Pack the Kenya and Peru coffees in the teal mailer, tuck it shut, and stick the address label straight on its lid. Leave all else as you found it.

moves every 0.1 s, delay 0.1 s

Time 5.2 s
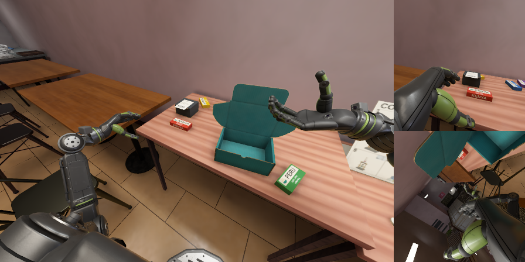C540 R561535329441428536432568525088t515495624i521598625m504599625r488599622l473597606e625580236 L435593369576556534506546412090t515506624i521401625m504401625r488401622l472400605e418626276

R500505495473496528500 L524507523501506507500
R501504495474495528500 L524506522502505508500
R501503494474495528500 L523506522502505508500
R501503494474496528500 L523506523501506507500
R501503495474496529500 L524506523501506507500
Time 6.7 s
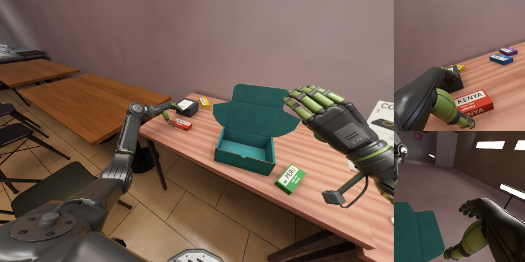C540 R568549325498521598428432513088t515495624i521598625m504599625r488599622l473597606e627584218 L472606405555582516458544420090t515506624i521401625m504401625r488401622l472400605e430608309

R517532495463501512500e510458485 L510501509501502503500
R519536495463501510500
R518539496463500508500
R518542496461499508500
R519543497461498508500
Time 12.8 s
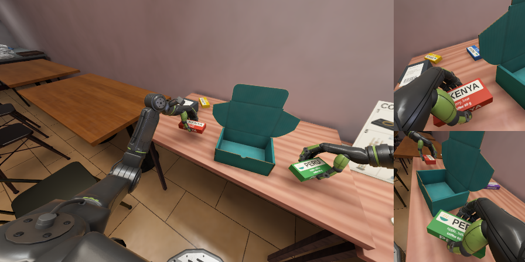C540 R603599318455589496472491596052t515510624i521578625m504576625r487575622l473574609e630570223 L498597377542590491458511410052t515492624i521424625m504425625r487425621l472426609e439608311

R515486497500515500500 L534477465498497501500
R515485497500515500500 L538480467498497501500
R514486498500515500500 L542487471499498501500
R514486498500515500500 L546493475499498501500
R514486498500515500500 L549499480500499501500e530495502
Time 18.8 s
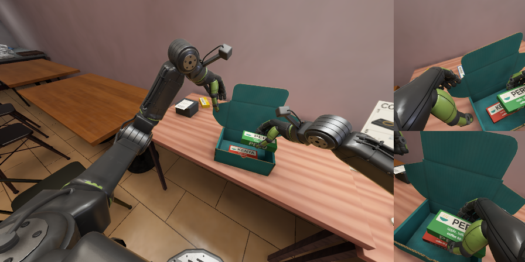C540 R558591347459588522534492594052t515510624i521577625m504576626r488575622l473574609e617569256 L521559368535593493464506407072t515497624i521410626m504410626r487409622l473410609e450573329

R481505513500501498500 L512507536
R487502508500501499500 L511507523500498500500
L506504509
hold
L500499498501500500500
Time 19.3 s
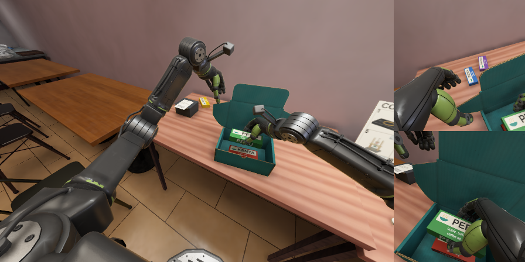C540 R551594352461589523535491593052t515510624i521577625m504576626r488575622l473574609e612570262 L525562382534594493467504406072t515497624i521410626m504410626r487409622l473410609e454570329

hold
hold
hold
R501499500
hold
hold
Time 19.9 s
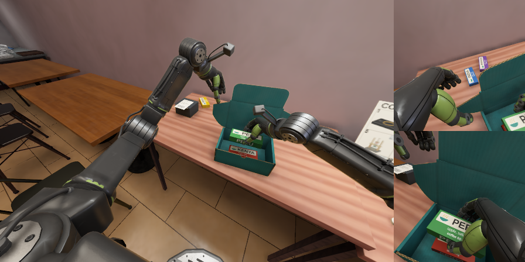C540 R552594352461589523535491593052t515510624i521577625m504576626r488575622l473574609e613570262 L525562382534594493467505406072t515497624i521410626m504410626r487409622l473410609e454570330

hold
R500507498e500500500 L500506498t500489500i500510500m500512500r500512500l499511500
R500517498 L500514498
R500525499 L500517499t500489500i500510500m500512500r500512500l500510500
R499529499 L499515499t500490500i500511500m500513500r500512500l500510500e493509498
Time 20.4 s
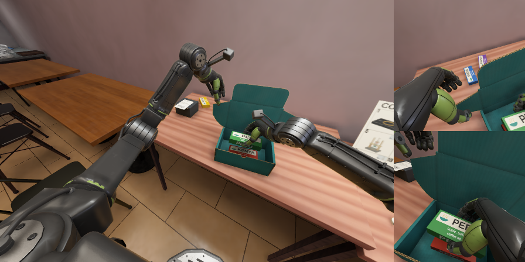C540 R552598352461589523535491593052t515510624i521577625m504576626r488575622l473574609e613571261 L525566382534594493467505406053t515488625i521419626m504420626r487420622l473421609e453572329

R500525499 L499515499t500490500i500512500m500506500r500510500l500505500
R500518499 L499513499t500490500i500507500m500506500r500506500l500503500
R500512499 L500511499t500497500i500505500m500503500r500503500l500503500
R500507499 L500507499m500502500l500503500
R500503499 L500504499t500496499i500504499m500503499
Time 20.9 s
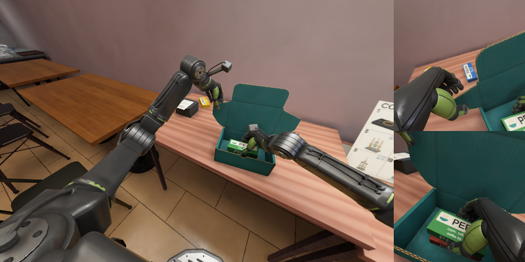C540 R552610352461589523535491593052t515510624i521577625m504576626r488575622l473574609e612577259 L525574382534594493467505406030t515476625i521431626m504431626r487431622l473428610e451577328

Lt500498500i500501500m500501500
Lm500501500
Li500499500
hold
hold
R499498499
R499497499
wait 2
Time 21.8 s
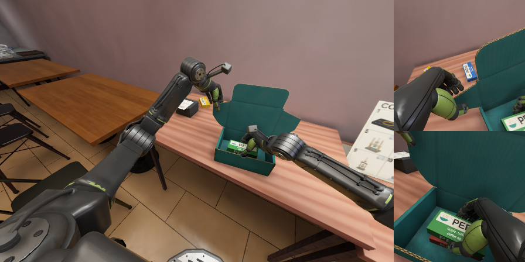C540 R552611352461589523535491593052t515510624i521577625m504576626r488575622l473574609e612578259 L525575382534594493467505406027t515475625i521432625m504432626r487432622l473430609e450578328

R500499499
hold
Rt500508500i500497500m500498500r500499500
R500500499t501500500i500499500m500499500r500499500l500500499
Rt500498500i500502500m500502500r500502500l500502500
R500499499t500496500i500504500m500504500r500505500l500504500
R500497499t500491500i500512500m500514500r500514500l500513501
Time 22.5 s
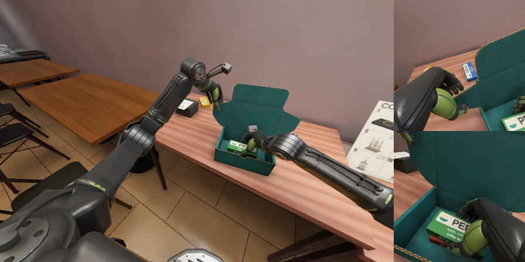C540 R552611352461589523535491593056t515507624i521579625m504578626r488576622l473575609e612578259 L525575382534594493467505406027t515475625i521432625m504432626r487432622l473430609e450578328

R500496499t500493500r500514500l500516499
R500492499t500499500l500512499
R500486499m500502499
R500478499
R501469498
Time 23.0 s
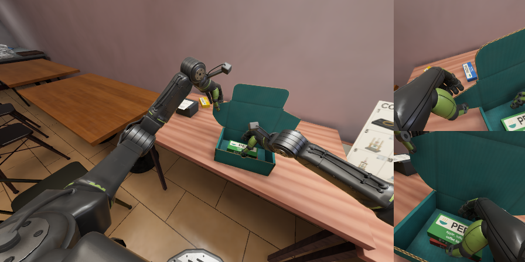C540 R552607352461589523535491593073t515502624i521590625m504590625r488591622l472593608e612577260 L525575382534594493467505406027t515475625i521432625m504432626r487432622l473430609e450578328

R507466494500501498500e505480500
R517470488499502497500e511479492
R527475483498503496500
R532479480497503496500
R530482482498502496500
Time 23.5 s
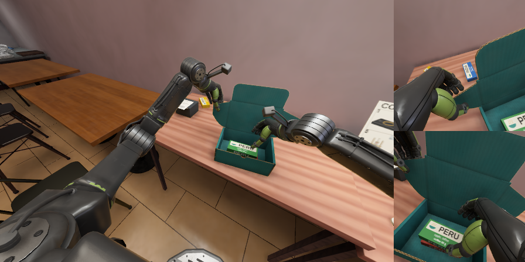C540 R561591346466591523538491592072t515503624i521590625m504590625r488591622l472592608e617567257 L525575382534594493467505406027t515475625i521432625m504432626r487432622l473430609e450578328

R524484485498502496500
R515489490
R506494496
hold
hold
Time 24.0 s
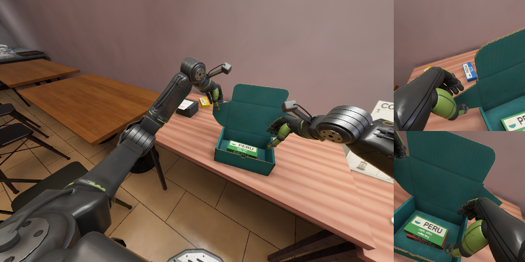C540 R570586341471593522540491591072t515503624i521590625m504590625r488591622l472592608e622563250 L525575382534594493467505406027t515475625i521432625m504432626r487432622l473430609e450578328

hold
hold
R509491497t500506500i500495500m500495500r500495500l500495501 Lt500494500i500505500m500506500r500505500l500505500
R520482495500500502500
R530473493500501503500t500506500i500495500m500495500r500495500l500494501 Lt500494500i500505500m500506500r500506500l500505500
R533467493500501504500t500505500i500495500m500495500r500495500l500495500e508486484 Lt500495500i500505500m500506500r500506500l500506500
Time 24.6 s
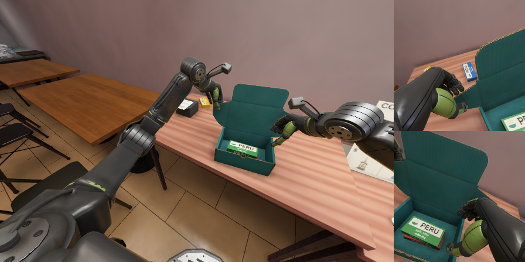C540 R574582340470593521540492591064t515507624i521586625m504586625r488587622l473588609e623562247 L525575382534594493467505406019t515471625i521436625m504437626r487436622l472433609e451578328

R531461499500501503500t500505500i500495500m500495500r500495500l500495500e505484492 Lt500495500i500505500m500506500r500506500l500506500
R523460508500501502500t500504500i500495500m500495500r500495500l500496500e498484504 Lt500495500i500505500m500506500r500506500l500506500
R509464522t500504500i500495500m500495500r500495500l500496500e489482522 Lt500495500i500506500m500506500r500506500l500506500
R501472534499500499500t500504500i500495500m500495500r500495500l500496500 Lt500495500i500506500m500506500r500506500l500506500
R507494535498497496500t500504500i500495500m500495500r500495500l500496500 Lt500494500i500506500l500505500
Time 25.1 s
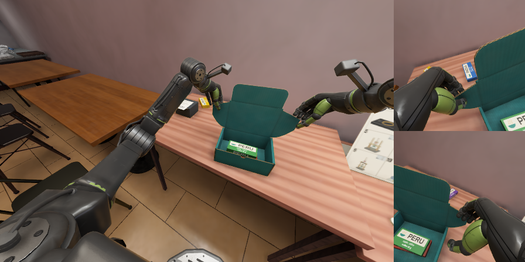C540 R588563344465591522542494591050t515514624i521579625m504579625r488580622l473581609e623553247 L525574382533594493467505406004t515463625i521443626m504446626r487445622l472442610e450578328

R517512529498496495500t500504500i500495500m500495500r500495500l500496500 Lt500496498i500501499m501502498r500505500l500506500
R517523517499497497500t500504500i500495500m500495500r500495500l500496500 Lt500491496i500502498m501502498r501503499
R509524506500498498500t500504500i500495500m500495500r500495500l500496500 Lt501487494i500504497m501503497r501503499
R503520501t500504500i500495500m500495500r500495500l500496500 Lr501503499
R500514499t500504500i500495500m500495500r500495500l500496500 Lt501489496r500502499
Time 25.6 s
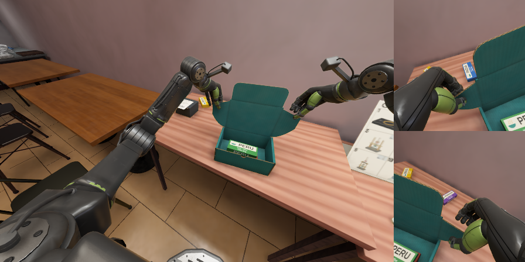C540 R594570356469594516536496593035t515520624i521570625m504570625r488571622l473574609e618555256 L525574382533594493467505406000t516461624i521447625m504448625r488449622l472450610e450578328

R500507499t500504500i500495500m500495500r500495500l500496500
Rt499504500i500495500m500495500r500495500l500495500 Lr500503499
R499499499t499504500i500495500m500495500r500495500l499495500 Lm500503499
Rt500505500i500495500m500495500r500495500l499495500
Rt500505500i500495500m500495500r500495500l500495500
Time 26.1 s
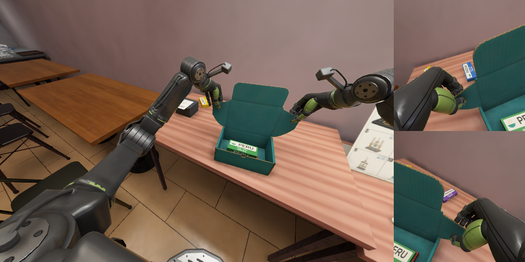C540 R594573356470594517536495593023t515525624i521563625m504563625r488564622l473567609e618556255 L525574382533594493467505406000t516461624i521447625m505448625r487449622l472450610e450578328

Rt500505500i500495500m500495500r500495500l500494500
Rt500505500i500494500m500495500r500495500l500494500
Rt500505500i500494500m500495500r500495500l500494500 Lr501504498
Rt500505500i500494500m500495500r500495500l500494500
Rt500505500i500499499m500495500r500495500l500495500
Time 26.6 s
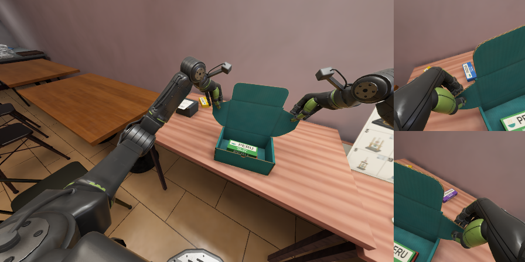C540 R594573356470594517536495593007t515533624i521555626m504555625r488556622l472558609e618556255 L525574382533594493467505406000t516461624i521447625m504448625r487449622l472450610e450578328

Rt500505500
Rt500505500
Rt500503499i500496500m500499499r500495500l500495500
R499499499500501500500t501507497i500494499m500497498 L499499499500499500500
R498499497498505501500t501511496i499492498m500496498r500497499 L499499497498496500500
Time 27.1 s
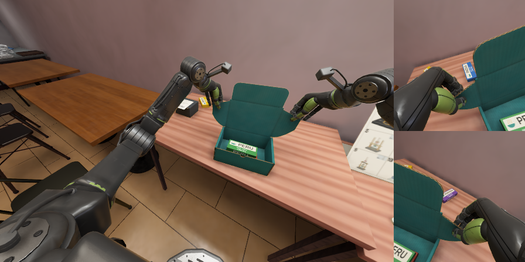C540 R594573356470594517536495593001t515537625i521554625m504552626r488551622l472552610e619556255 L525574382533594493467505406000t516461624i521447625m504448625r487450622l472450610e450578328

R497499495496509502500t501512496r500497498 L498499494496491501500
R496499494495513502500t501513496 L498498492495487502500
R496499492494516503500 L498498491493484502500
R495499492493518504500i500495498 L499498491492482501500
R494500492493518505500t501512496e495490507 L499499491492482500500
